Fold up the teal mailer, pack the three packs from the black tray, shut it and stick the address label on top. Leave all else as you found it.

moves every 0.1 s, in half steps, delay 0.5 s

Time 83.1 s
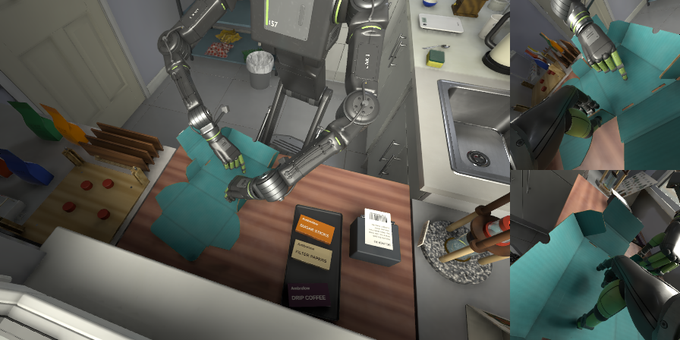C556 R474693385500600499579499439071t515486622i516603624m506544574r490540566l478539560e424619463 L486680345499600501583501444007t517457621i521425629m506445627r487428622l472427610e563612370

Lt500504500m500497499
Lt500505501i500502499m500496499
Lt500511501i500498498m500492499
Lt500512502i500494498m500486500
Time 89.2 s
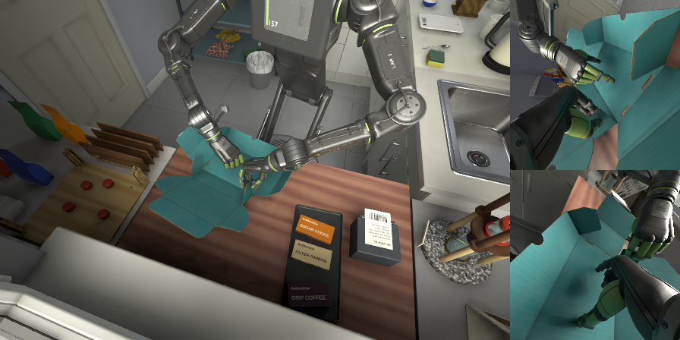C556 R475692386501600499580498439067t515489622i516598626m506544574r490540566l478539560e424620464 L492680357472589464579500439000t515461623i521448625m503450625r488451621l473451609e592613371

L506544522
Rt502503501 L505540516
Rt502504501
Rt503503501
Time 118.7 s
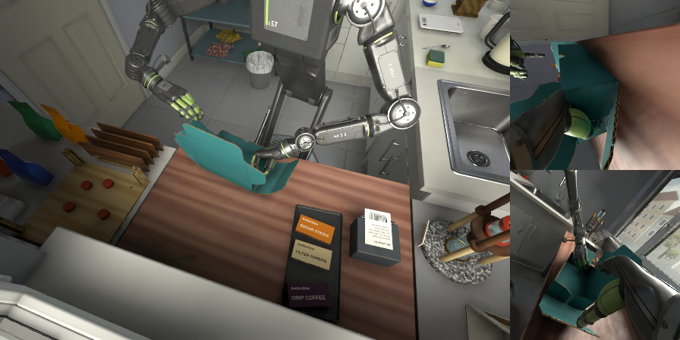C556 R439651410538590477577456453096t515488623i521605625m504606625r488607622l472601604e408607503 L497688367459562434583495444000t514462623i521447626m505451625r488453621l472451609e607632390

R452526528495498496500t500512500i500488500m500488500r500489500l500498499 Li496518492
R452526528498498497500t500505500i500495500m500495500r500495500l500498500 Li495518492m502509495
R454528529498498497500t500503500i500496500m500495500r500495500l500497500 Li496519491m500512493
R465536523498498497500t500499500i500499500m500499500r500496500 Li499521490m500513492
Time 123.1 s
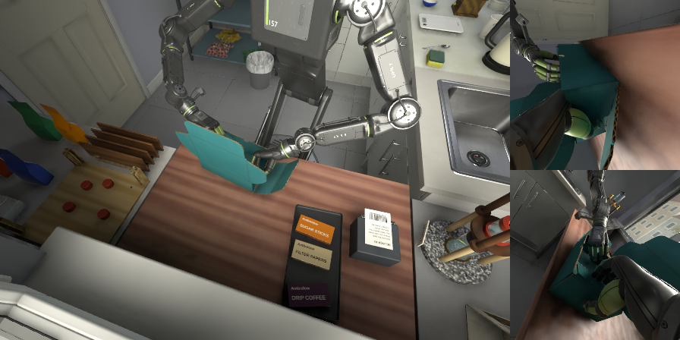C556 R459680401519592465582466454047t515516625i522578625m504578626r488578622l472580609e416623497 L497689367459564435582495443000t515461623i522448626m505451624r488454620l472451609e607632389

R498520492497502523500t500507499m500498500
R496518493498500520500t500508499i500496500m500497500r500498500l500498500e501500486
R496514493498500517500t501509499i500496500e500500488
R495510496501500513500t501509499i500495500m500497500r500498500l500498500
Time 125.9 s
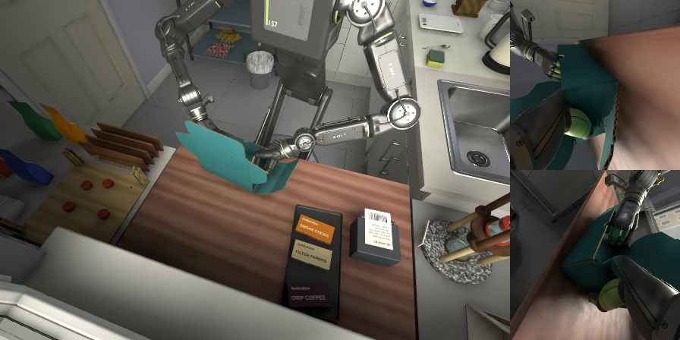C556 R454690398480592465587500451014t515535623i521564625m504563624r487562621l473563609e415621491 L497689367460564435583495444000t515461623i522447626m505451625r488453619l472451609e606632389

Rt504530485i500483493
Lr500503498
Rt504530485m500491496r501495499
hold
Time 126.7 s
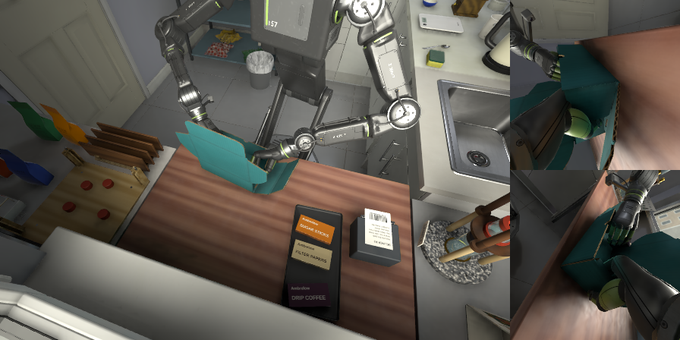C556 R453690398480591465587501451010t515537622i521562624m504562624r487561621l473563609e414620491 L497689367460565435583495444000t515461623i522447626m505451624r489453619l472451609e606632389

R501494490471500514500t501511496i499494498m500496498r500496499
R498494489471500514500t501508498i500496499m501497499r500497499
R498494489471500514500t501507498i500497499m500498499r500498499
R496496489471500514500t500506499i500499500
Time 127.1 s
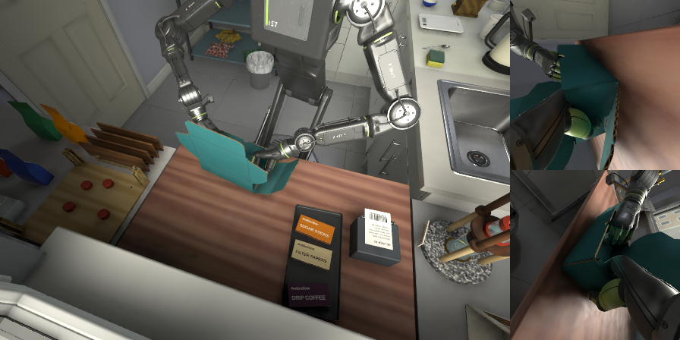C556 R453690397477589460587501451009t515537622i521562624m504561624r488561622l473563609e415622493 L497689367460565435583495444000t515461623i522447626m505451624r489453619l472451609e606632389

R497498490473500513500t499505499m500499500r500499499
R498502492482500508500t498507498i500498500m500499500l500498500
R502508496
R504514495496500500500
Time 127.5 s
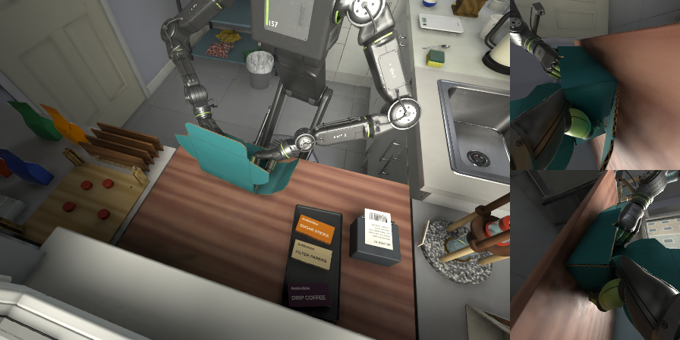C556 R453689395468576444587500451012t516535623i521562624m504561624r488560622l473563609e419628499 L497689366461565435583495445000t515461623i522447626m505451624r489454619l472451609e606632389

R504518495t498507498r500501501 Li497520490r500502499
R505522497496500498500t500509498m500500501
R505524497
R504524495r500499500
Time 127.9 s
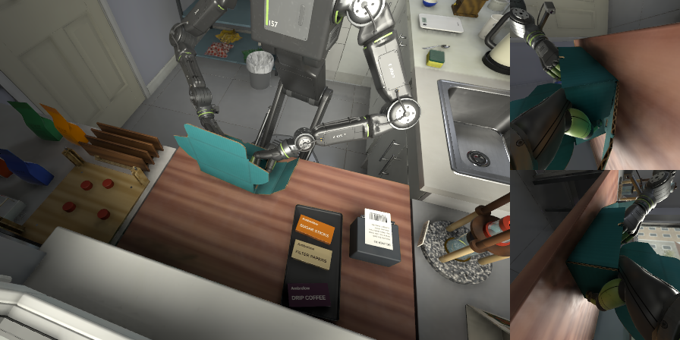C556 R452688393463565434587499451013t516533624i521562625m504561624r488559621l472562609e422632503 L497689367461565434583494445000t515461623i522447626m505451624r489454619l472451609e606632389

hold
hold
R498516501496498505500t502515496i500498499m500499499r500499500
R497512502495498507500t504527490i499491497m500496498r500497499
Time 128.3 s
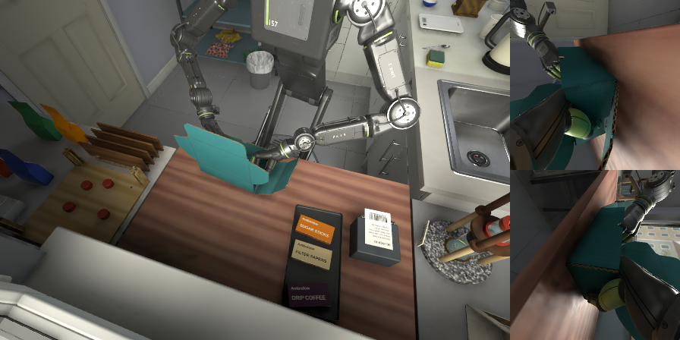C556 R453689393465566434587497451015t515531624i521561624m504561624r488560622l473561609e422632502 L497689367461565434583494445000t514461623i521447626m505451624r488454619l472451609e606632389

R494506501496500509500t506539482i499485494m501492497r500495498
R493502504498498508500t505539481i499485494m501493497 L501508506499504503500
R497500502t505537481i500486494m500493497r501497499l500498500
Rm500493497r501496499
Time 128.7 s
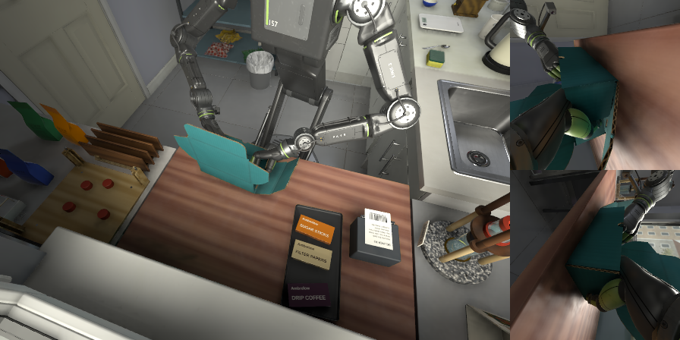C556 R453689393465567434587497451016t514530625i521561624m504561625r488559622l473561609e422632502 L497689367461565435583494445000t514461623i521447626m505451624r488454619l472451609e606632389

R501498502t504535481
R501496502493496500500
R501496502t503534482r500495498
R501494502t502531484i498488495m500494497
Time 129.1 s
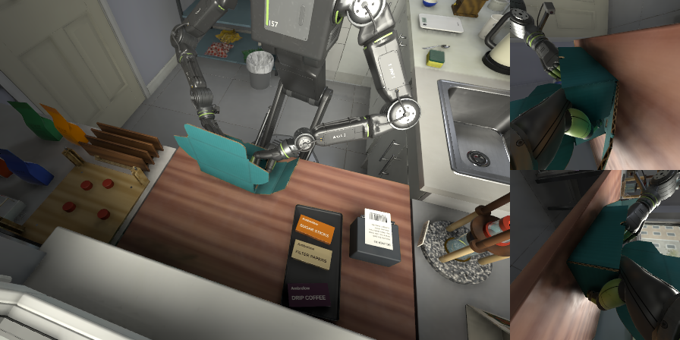C556 R451689393461566436587503450005t515537623i520556623m505557623r487557621l472561609e422633502 L497689367461565435583495445000t514461623i521447626m505451624r488454619l472451609e606632389

Rt501524489i498492497m500496498r500496499
Rt501526488
Rt502530486i500489496m500494498r501496498
Rt502533483i500487494m500493497r501494498
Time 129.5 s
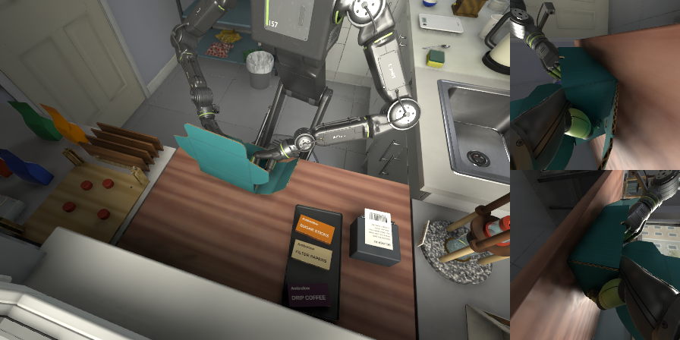C556 R451689393460566436586504449004t516537623i522556623m504557623r488557621l472559609e423633503 L497689367461565435583495445000t514461623i521447626m505451624r488454619l472451609e606632389

Rt502532484i500488495
R500498500t500525489i499492497m500496498r500496498
R500502500t500521491i499495498m500497498r500496498
R501504502t499518493i499497499m501498499 Lt502466481i498521490m500513492r500501500
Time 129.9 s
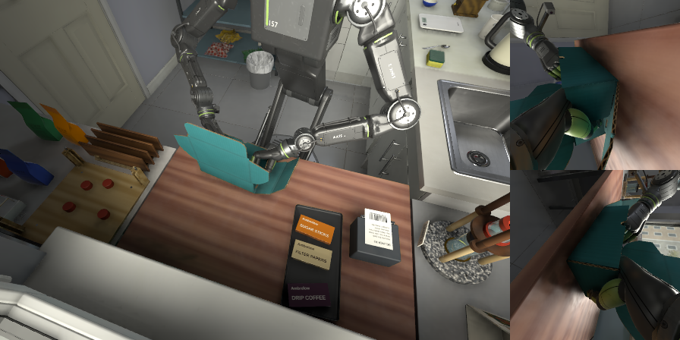C556 R451688393460566436586503450005t516537623i520556623m504557623r488557621l472559609e423633503 L497689367460565435583495445000t514461623i521447626m505451624r488454619l472451609e606632389

R501508502t498516494i500498499m501499499r500497499
R501514502t498514495i500498499r500498499
R499516503t498514496i500499500m500499500
R499518503t498513496
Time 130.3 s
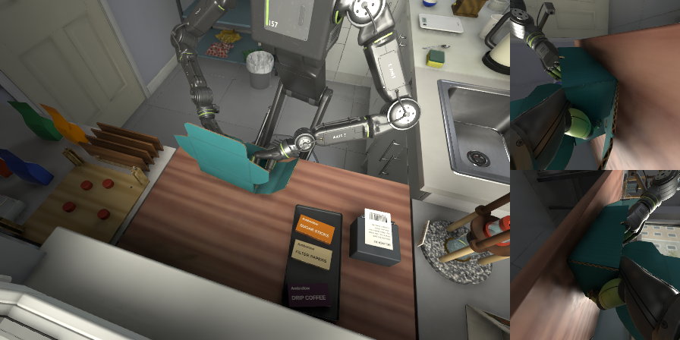C556 R451688393460566436586503450004t516536624i521556623m504556623r488556621l472559609e423633503 L497689367461565435583495445000t514461623i521447626m505451624r488454619l472451609e606632389

Ri500501500 Lt501466481i497520490r501502499
Rt502514495i500499499m500501500r500500501
hold
Rt502513496i500499500r500499500
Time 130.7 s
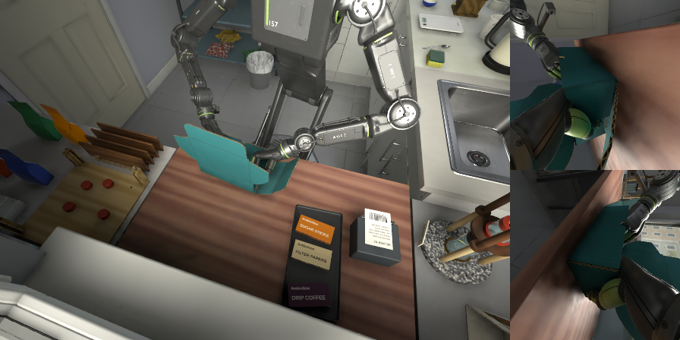C556 R451689393461566436586502450006t515535624i521556623m505557623r488556621l472559609e423633502 L497689367461565435583495445000t515461623i522447626m505451624r488453619l472451609e606632389

R498520504
R499522503
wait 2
R497516502t502516494i500498499m500499500 Lt500474488i498516494m500511494r500501500
R498512504t503527489i500492497m500496499r500497499 L501504506501504502500t500491497i499505498m500504498r500501500
R499510503t504533484i499489495m500494498 L505486509507498500500t500501500i501499500m501499500r500499500l500499500
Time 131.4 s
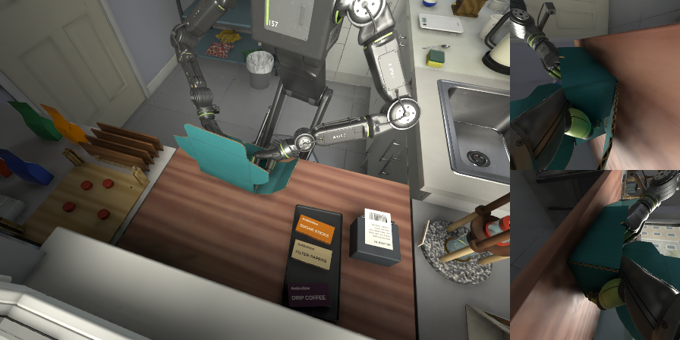C556 R452689393461566436587502450008t515534624i521557624m505558624r487556622l472559609e423633502 L497689367461565435583495445000t515461623i521447626m505451625r489453619l472451609e606632389

Rr501496498 L511460510512490500500t501503500i501497500m502497500r500496500l500496500
R499510503t504532484i499488495m500494497r501494498l500498500 L512438509519486501500t500504500i501495500m501495500r500495500l500495500
Rt504531485m500493497 L513426511524486497500t500517500i500483499m501483500r499479501l500479500
L519420512530490496500t500523500i500479499m500474500r500477502l499476501
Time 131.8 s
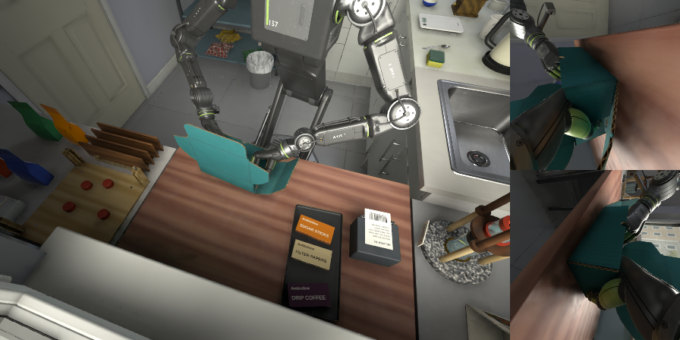C556 R451689393461566436587502450007t515535624i521556624m505557624r487556622l472559609e422633502 L497689367461565435583495445000t514461623i520447626m503451625r489453620l472451609e606632388

L521418513535494496500t500516500i500483499m499481500r500482501
L520420507536498495500t500506501i500492500m498489500r499488500l501489499
L518424499537502497500l501494499
L524430490538504498500
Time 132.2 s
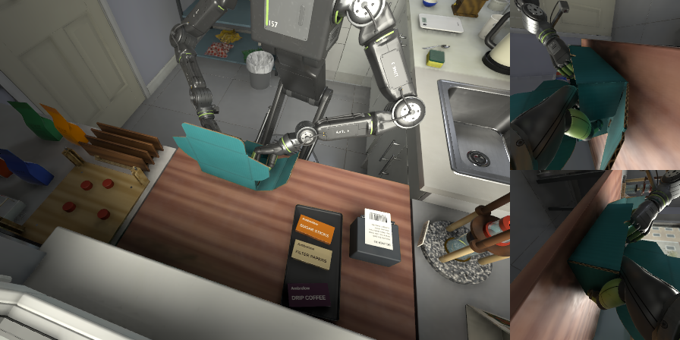C556 R451689393462566435587502451004t515538623i520556623m504557624r487556622l472558609e422632502 L499680369467573440587500451006t515466623i521442626m506446625r489448620l472446609e610627386

L532442484538504501500
L550462471535504505500e539466512
L570484461536506509500e547486528
L586502457535508512500
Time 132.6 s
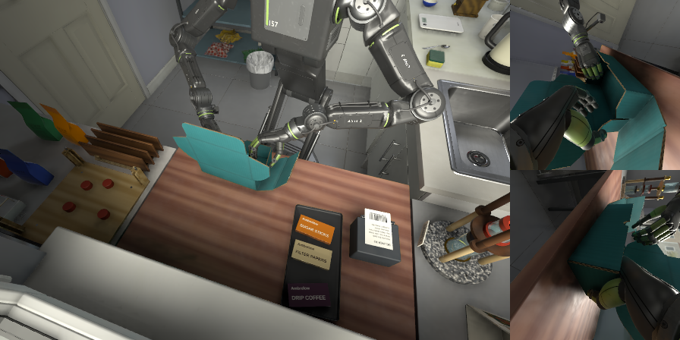C556 R451689393462566435587502451004t515537623i520556623m504556624r487556622l472557609e422632502 L504663372471587460589509456046t515484624i521423625m504423625r488424621l472422610e613613380

L592512455532508516500
L594514454532508516500
L589512455531508514500
L574510464526508513500
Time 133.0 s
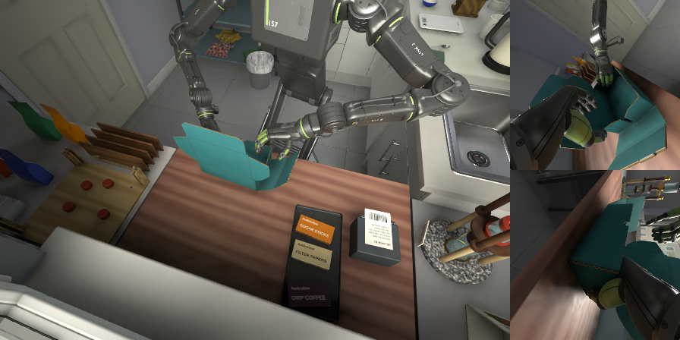C556 R451689393462566435587502451003t515538623i520556623m504557624r487556622l472557609e422632502 L513653368468594486587523457046t515484625i521422625m504422625r487422621l473420609e622605381

L555508475519506509500
L528504488512504505500
hold
hold
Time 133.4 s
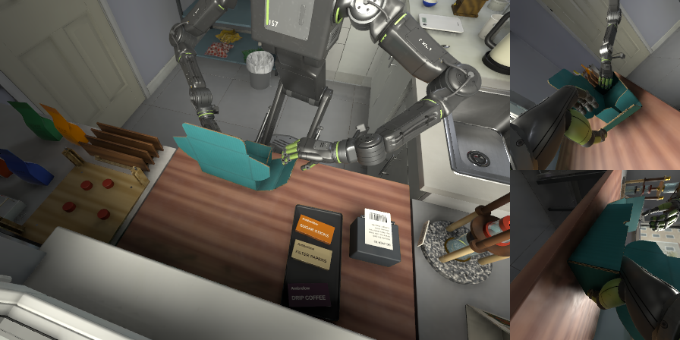C556 R452689393462566435587502451004t515537623i520556623m504557624r487556622l472557609e422632502 L533655359457590511581543460046t515484625i521422625m504422625r487422621l473420609e627606387

hold
hold
hold
Rt503530485r501493497
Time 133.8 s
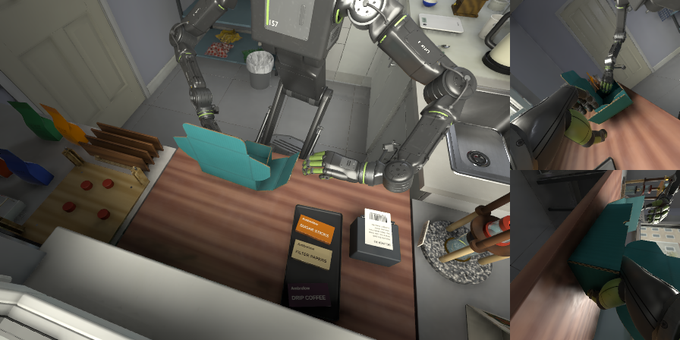C556 R452689393462566435587502451004t515537623i520556623m504557624r487556622l472557609e422632502 L543656354452584524576554463046t515484625i521422625m504422625r487422621l473420609e626608387

hold
hold
R499510503497500506500
R501510502500500512500
hold
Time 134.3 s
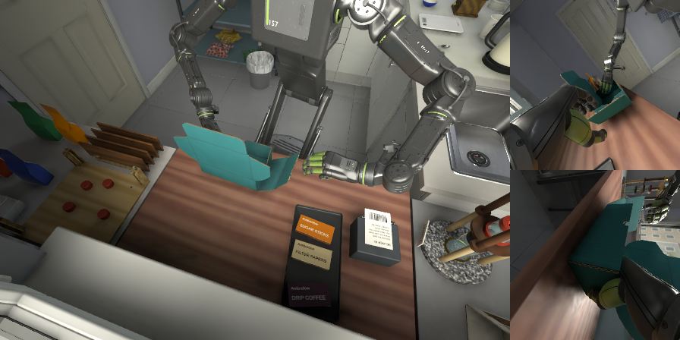C556 R452689393462566435587502451004t515537623i520556623m504556624r487556622l472557609e422632502 L542656354452585524576553463046t515484625i521422625m504422625r487422621l473420609e626608387

hold
hold
L509514511500496500500
L517530520500494500500
R498510504 L518544522500494500500e514498512
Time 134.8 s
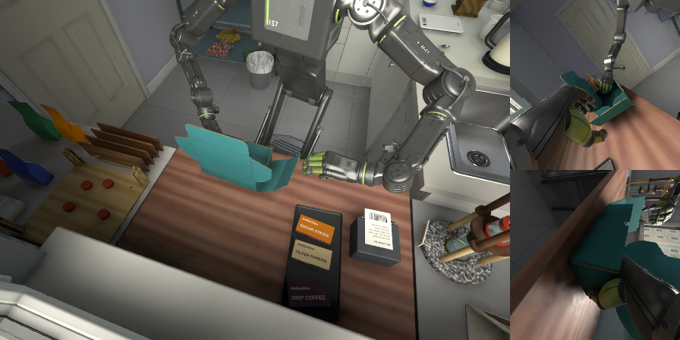C556 R452689393460565436587507452004t515537623i520556623m504556624r487556622l472557609e423632501 L542656354452585524576553463046t515484625i521422625m504422625r487422621l473420609e626608387

L511550519
L501554513500498500500
L493554509
L492550507
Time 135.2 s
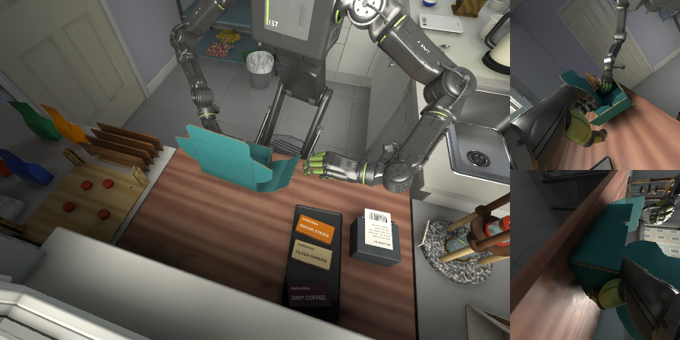C556 R452689393460565436587507452004t515537623i520556623m504556624r487556622l472557609e423632501 L545660357451585522577553465046t515484625i521422625m504422625r487422621l473420609e628608388

L488542507
L471526514501500506500
L452508521505500513500e480538509
L441494525507500517500e477548516
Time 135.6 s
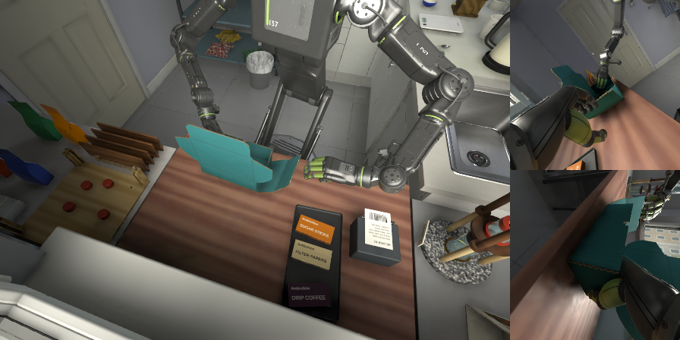C556 R452689393460565436587507452004t515537623i520556623m504556624r487556622l472557609e422632501 L545671359451584522577554466046t515484625i521422625m504422625r487422621l473420609e627612389

L436488529508500518500e476550519
L434484530507498519500e476546519
L434482530506498515500e476538514
L435482531502500508500
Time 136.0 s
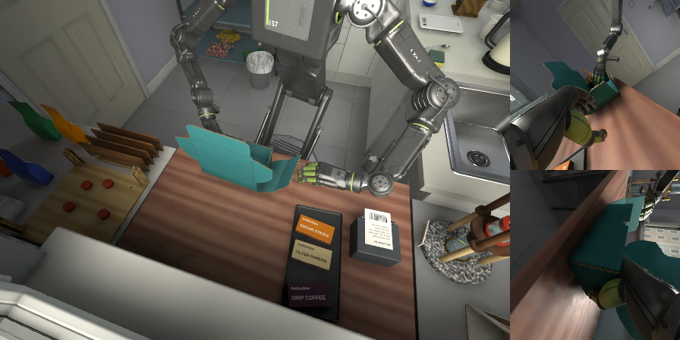C556 R452689393460565436587507452004t515537623i520556623m504556624r487556622l472557609e422632501 L537677362446580524574560468046t515484625i521422625m504422625r487422621l473420609e623619390

Rt502530486m501493496 L436484529
L439486526499500498500
L442490524497500495500
L449492523494500490500
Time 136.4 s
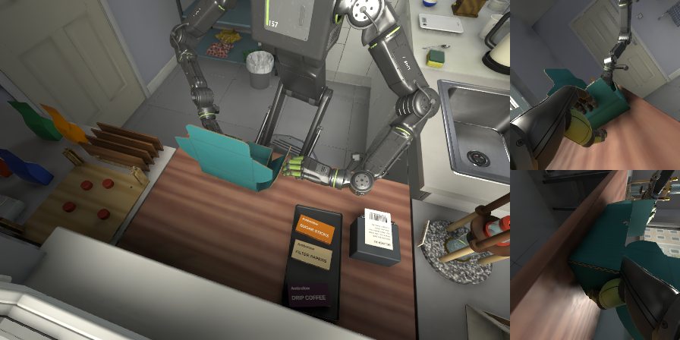C556 R452689393460565436587507452004t515537623i520556623m504556624r487556622l472557609e422633501 L525674368437572528567569471046t515484625i521422625m504422625r487422621l473420609e617629394

L455496522493498483500i500498500
L461504521486494480500
L467510519477492481500i500496500e501476478
L477514516474492480500e503472477
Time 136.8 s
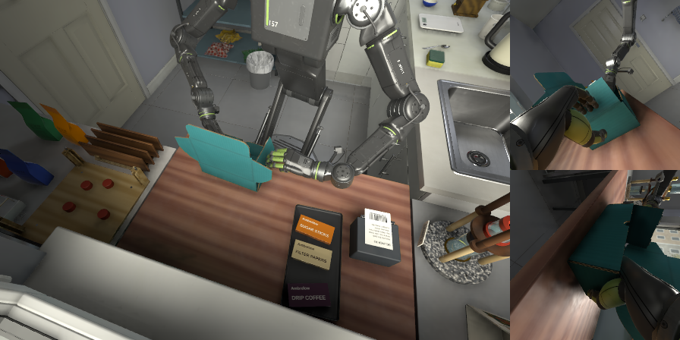C556 R452689393460565436587507452003t515537624i520556623m505556623r487556621l472557609e422633501 L510672374438574527568567470045t515484625i521425625m504422625r487422621l473420609e613632393

L484518512474490480500i500499500
L492520510473492481500i500501500
L497518506475494485500
L499512503485496490500
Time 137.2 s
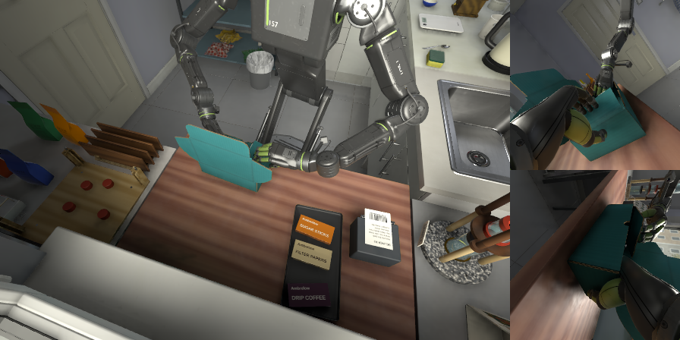C556 R452689393459565436587507452004t515537624i520555623m505556623r487556621l472557609e423633501 L503673377449585514578553466047t515484625i521421625m504423625r487422621l473420609e611629389

Lt500499499i500502500
hold
hold
L497510495486498492500i500500501m500505500r500505500l500505500
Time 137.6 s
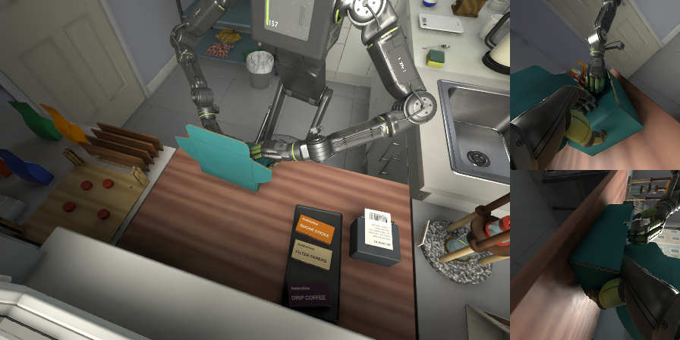C556 R452689393459565436587507452004t515537624i520555623m505556623r487556621l472557609e423633501 L502677378459591497585537463048t515485625i521421625m504422625r487422621l473420609e611623385

L494518490473498486500
L492520486470498485500t500500501i500501500m501500500l500504500
L493522483473496486500t501493500i500504499m500500499r500502500
L493522483474496487500i500504499
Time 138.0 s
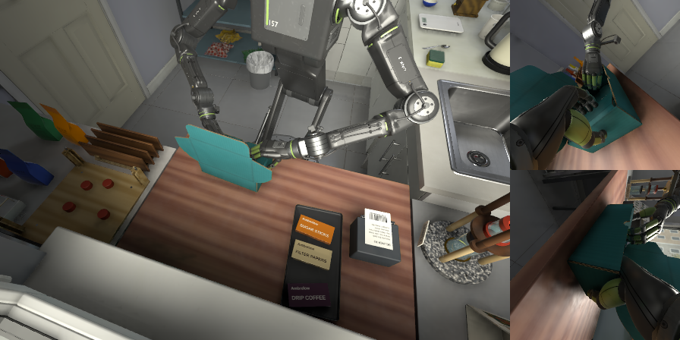C556 R452689393459565436587507452003t515537624i520555623m505556623r487556621l472557609e423633501 L502678378461592495586535463048t515485624i521421625m504422625r487422621l473420609e611623384

L494520485476498491500t500493499i500505500m500502500r500502500l500501500
L496518486477498493500t500494499i500506499m500502500l500502500
L497516488480498493500t500494499i500506499m500503500r500502500l500503500
L498510489484500493500t500494499i500506499m500503500r500502500
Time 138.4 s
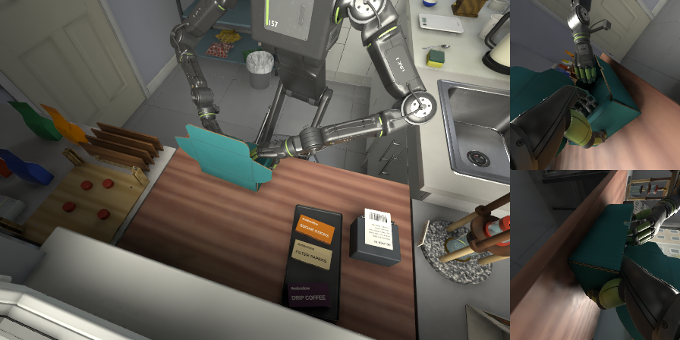C556 R452689393459565436587507452003t515537624i520555623m505556623r487556621l472557609e423633501 L501683374471592475590518460045t515483624i521421625m504424625r487427621l472425609e608623382

L499504491489500493500t500493499i500506500m500503500r500502500l500502500
L503502494t500493499i499506500m500503500r500502500l500502500
L504502495t499492499i499507500m500503500r500502500l500502500
L505500497t499491499i499508499m500504500r500503500l500503500
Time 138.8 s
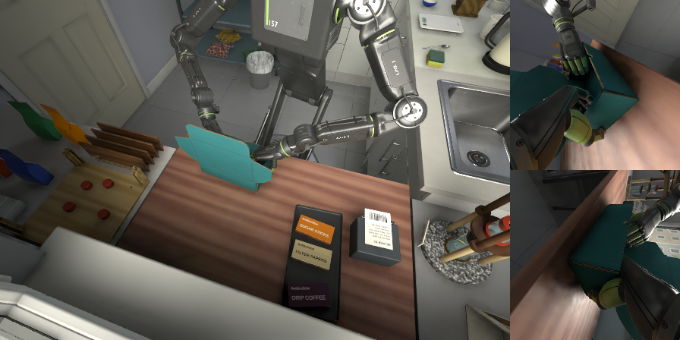C556 R452689393459565436587507452003t515537624i520555623m505556623r487556621l472557609e423633501 L500687371477589460591505460035t516477623i521426625m504427625r487429621l472427609e605628385

L503498498t500491498i500508498m500504499r500504500l500503500
Lt501490498i500511498m500505499r500504500l500504500
Lt501489497i500512497m500506499
Lt500488497r500502500l500502500
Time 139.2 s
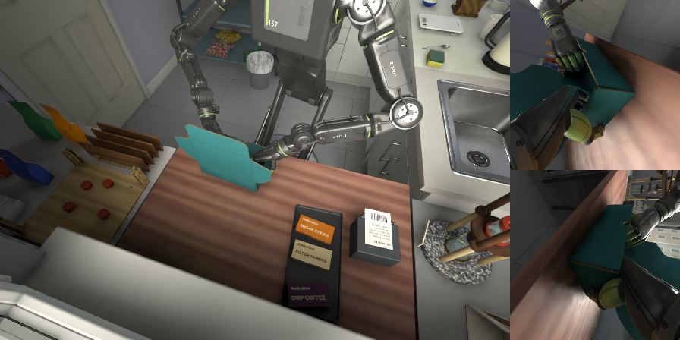C556 R452689393459565436587507451004t515537624i520555623m505556623r487556621l472557609e423633501 L501688369480587456591500460025t516471623i521430625m504431625r487431621l472430609e604628385

Lt500486496i500513497m500506499r500502500l500502500
Lt501485495i499514496m500507498r500503500
Lt501483495i499515496l500502500
Lt501482494i499515496m500507498
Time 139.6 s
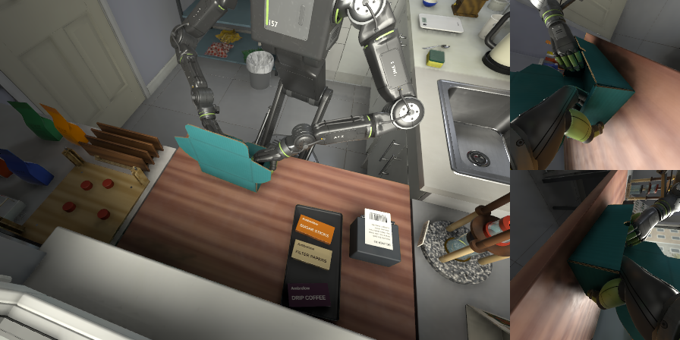C556 R452689393459565436587507451004t515537624i520555623m505556623r487556621l472557609e423633501 L501688369480587456591500460021t516468623i521431625m504433625r487436621l472434609e605628385

Lt501481493i500516495m500508497r501503499
Lt501479492r501504499l501501500
hold
Lt501478492i499515496m501507498l500501500
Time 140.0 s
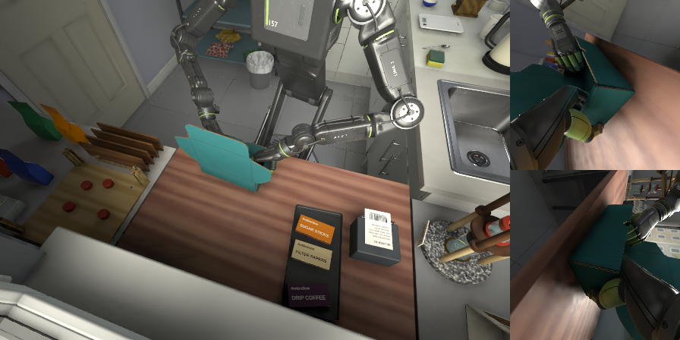C556 R452689393459565436587507451004t515537624i520555623m505556623r487556621l472557609e423633501 L501688369480587456591501460020t515468623i521432625m504434625r487437622l472436609e605628385

Lt501478492i499514496r500503499
Lt501478492m500506498l500501500
Lt501477491i499513496m500506498r500503499
Ri500489496m500494498r501493497 Lt502475490i499514495m500507498r500503499l500502500
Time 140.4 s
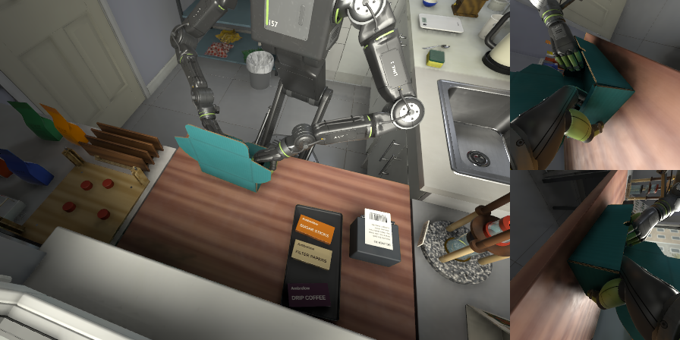C556 R452689393459565436587507451004t515537624i520555623m505556623r487556621l472557609e423633501 L501688368480587456591500460015t516467623i521436624m504437624r488439621l473437609e605628385

Lt502475489i499514495m500508498r500503499l500502500
Lt503475489r500504499l500503500
Lt503474488i500513495m501507497
L494496506498500501500t504473487m501508497l500502500
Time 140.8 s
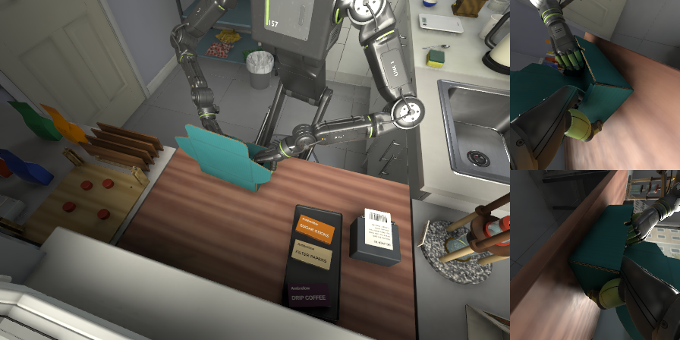C556 R452689393459565436587507451004t515537624i520555623m505556623r487556621l472557609e423633501 L502688368480587455592500460009t515464622i521440624m504440624r488440621l472438609e605628385

L495496507488500507500t502479491i500509497m501506498
L496496509477502511500t501484494i499506498m500504498
L496496509471502514500t501488496i499504499m500503499r501502499l501502500
L495496507471500514500t501490497i500503499m500502499
L497496506471500514500t501492498i500501500r500501500l500501500
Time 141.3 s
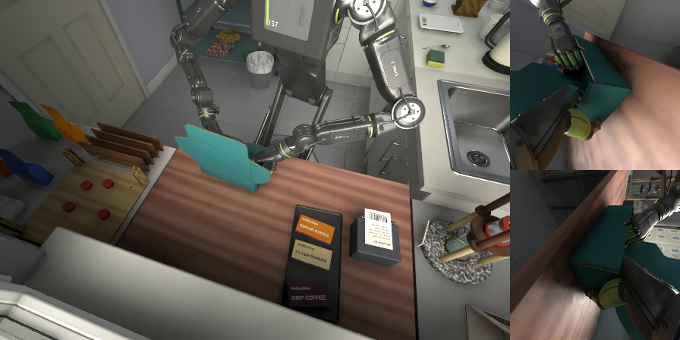C556 R452689393459565436587507451004t515537624i521555624m505556624r487555621l472557609e423633501 L502688368481587455592500460004t515462622i521443624m504442624r487442621l472441609e605628385

L497496506471500514500t500493498m500501499r499500500e513530546
L497500506481500511500t499493498i500499500
L494506506t498493498r500499501
L492512507498502504500t498493498i500501500m500499501
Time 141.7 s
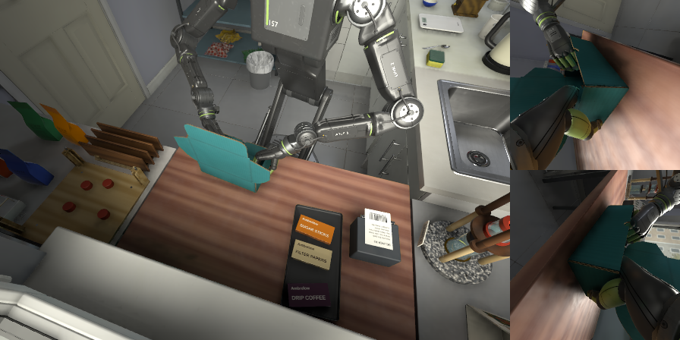C556 R451689393459565436587507451004t515537624i521555624m505556624r487555621l472557609e423633501 L502687368474577442591500459005t515463623i521443624m504442624r488442620l472442610e609634392

L492514507499502505500t500492497i500501500
L492518507t500491497r500501500
L494520506498500504500
L496520505
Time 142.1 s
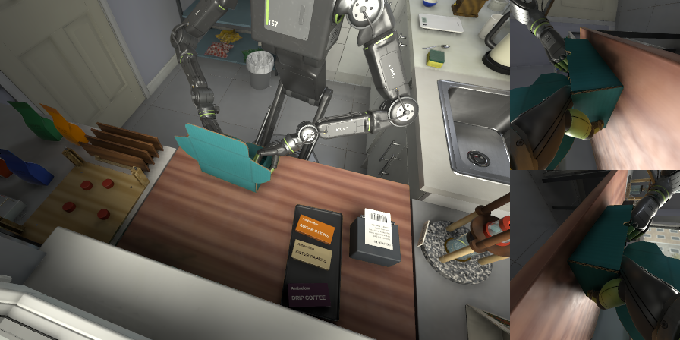C556 R452689393459565436587507451004t515537624i521555624m505556624r487555621l472557609e423633502 L501687368469565431592501460007t516465624i521443624m504443624r487442620l472443610e610638398

Lt501490498i500499500
L497518502
hold
hold
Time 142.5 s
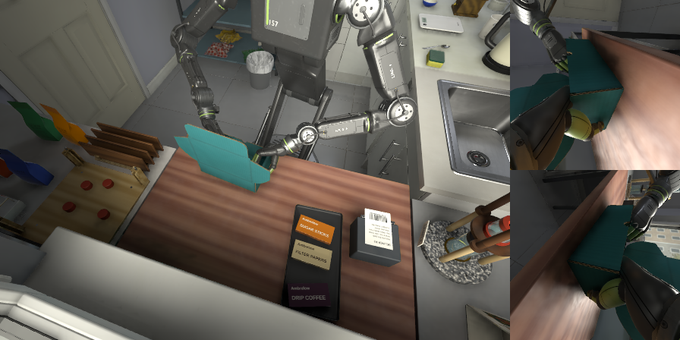C556 R451689393459565436587507451004t515537624i521555624m505556624r488555621l472557609e423633501 L500687368468566432592503460010t515468624i521444624m504442625r487442621l472443610e610638398

hold
hold
hold
hold
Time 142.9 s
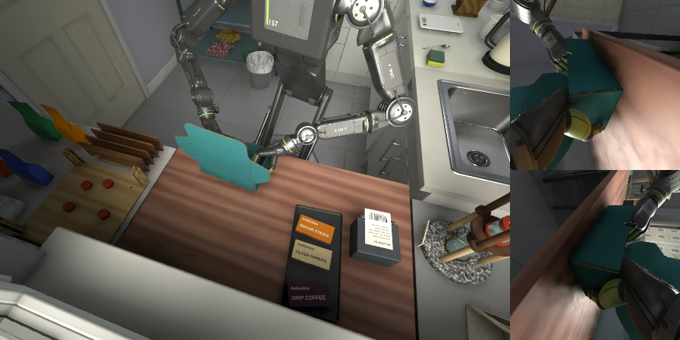C556 R451689393459565436587507451004t515536624i521555624m505556624r488555621l472557609e423632501 L500688369468567433592503460011t513469625i521443624m504442625r487442621l472443610e609638398

hold
hold
L497520502
L497524502
hold
Lt503489497
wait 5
